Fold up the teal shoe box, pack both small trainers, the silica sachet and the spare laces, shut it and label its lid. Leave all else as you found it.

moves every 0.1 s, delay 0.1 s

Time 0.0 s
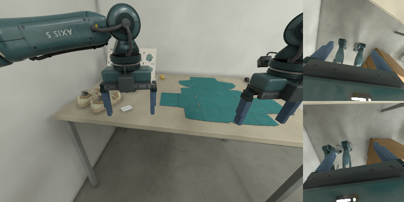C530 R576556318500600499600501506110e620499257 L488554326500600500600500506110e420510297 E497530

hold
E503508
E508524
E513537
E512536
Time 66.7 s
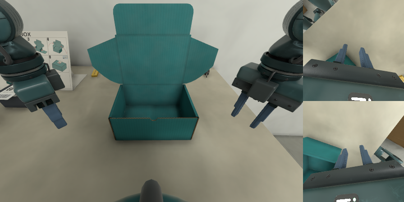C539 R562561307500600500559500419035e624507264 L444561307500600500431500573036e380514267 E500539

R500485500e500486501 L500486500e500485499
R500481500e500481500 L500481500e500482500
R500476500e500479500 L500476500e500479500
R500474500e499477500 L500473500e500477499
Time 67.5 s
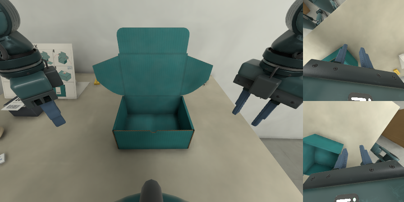C539 R562559307500600500559500419035e624508264 L444559307500600500431500573036e381514267 E500539

R500481500e500480500 L500481500e500480500
R500481500e500481500 L500482500e500481500
R500480500e500481500 L500480500e500481500
R500482500e500481500 L500481500e500481500
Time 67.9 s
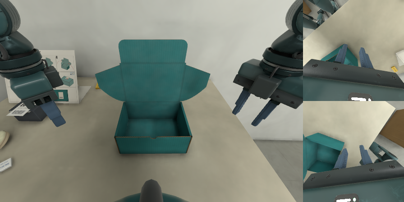C539 R562559307500600500559500419035e624508264 L444560307500600500431500573036e381514267 E500539

R500482500e500481500 L500481500e500481500
R500481500e500481500 L500482500e500481500
R500481500e500481500 L500482500e499481500
R500481500e500481500 L500481500e500481500
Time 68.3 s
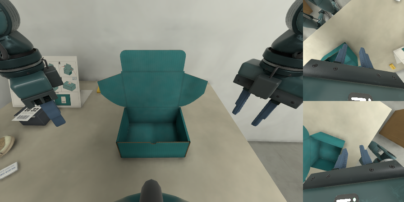C539 R562559307500600500559500419035e624508264 L444560307500600500431500573036e381514267 E500539

R500481500e500481500 L500481500e500481500
R500481500e500481500 L500481500e500481500
R500484500e501482501 L500484500e499482500
R500490500e501484501 L500489500e499485500
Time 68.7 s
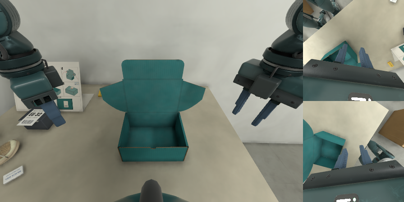C539 R562559307500600500559500419035e624508264 L444560307500600500431500573036e381514267 E500539

Le499492500
R500499500
hold
hold
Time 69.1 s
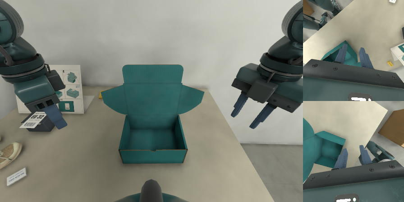C539 R562562307500600500559500419035e625508264 L444562307500600500431500573036e380513267 E500539

hold
hold
B500503503
B500508508
B500514513
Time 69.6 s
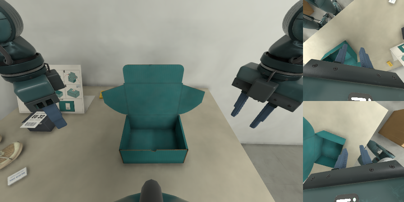C539 R562561307500600500559500419035e625508263 L444561307499600500431500573036e381513267 E500539

B500520518
B500524523
B500528527
B500532530
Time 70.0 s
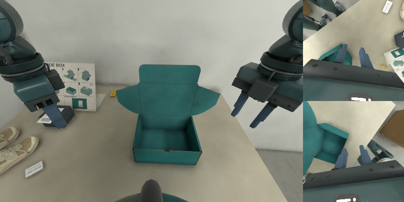C539 R562561307500600500559500419035e626508262 L444561307500600500431500573036e382513268 E500539

B499534532
B499535533
B499535533
B500535533
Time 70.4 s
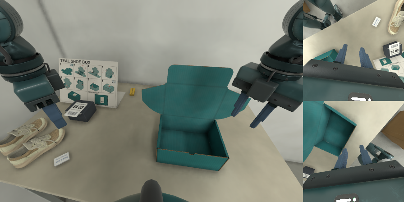C539 R562561307500600500559500419035e627508262 L444561307500600500431500573036e383513268 E500539

B500532531
B500529528
B499525524
B500521519
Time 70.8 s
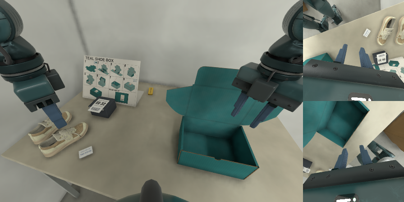C539 R562561307500600500559500419035e626508263 L444561307500600500431500573036e382513268 E500539

R501500500 B500516515
B500510509
B500504504
L502499500500500500500 B501503504
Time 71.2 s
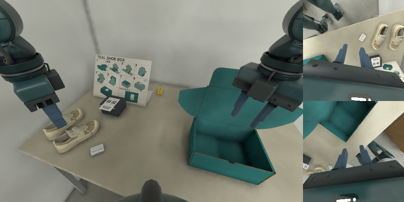C539 R562561307500600500559500419035e625508264 L444561307500600500431500573036e381513267 E500539

B503508508
B505515514
L497501500 B506521520
B507526526
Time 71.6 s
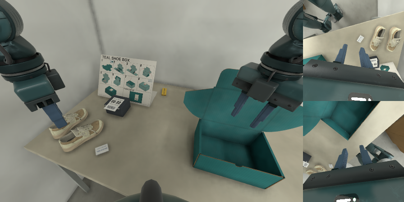C539 R562561307500600500559500419035e626508262 L444561307500600500431500573036e382513267 E500539

B508530530
B509533532
B510535533
B510536534
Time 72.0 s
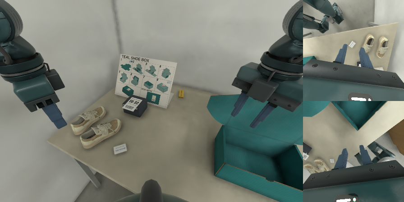C539 R562561307500600500559500419035e627508262 L444561307500600500431500573036e383513268 E500539

B510535534
B509533532
B508529529
B507525526
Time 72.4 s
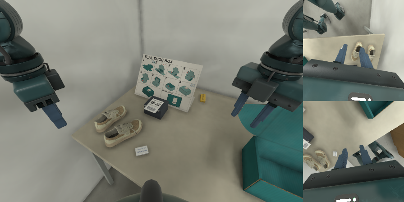C539 R562561307500600500559500419035e627508262 L444561307500600500431500573036e383513267 E500539

B506521521
B505516515
B503509509
hold
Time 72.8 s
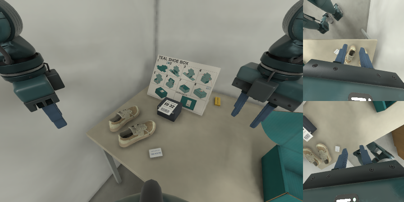C539 R562561307500600500559500419035e626508263 L444561307500600500431500573036e381513267 E500539

hold
hold
hold
hold
